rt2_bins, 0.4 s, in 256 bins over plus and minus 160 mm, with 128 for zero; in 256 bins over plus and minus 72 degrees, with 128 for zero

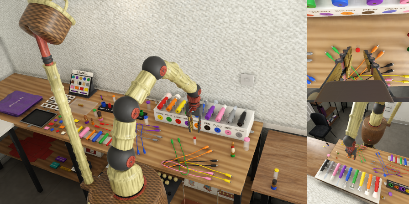R 608 -118 119, -1 0 -100, 2 -100 0, 35. Base. Camera -702 -671 1319, 70 44 -57, 46 -88 -11

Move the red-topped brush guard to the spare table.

0 121 127 91 128 128 128 188 128 128 128
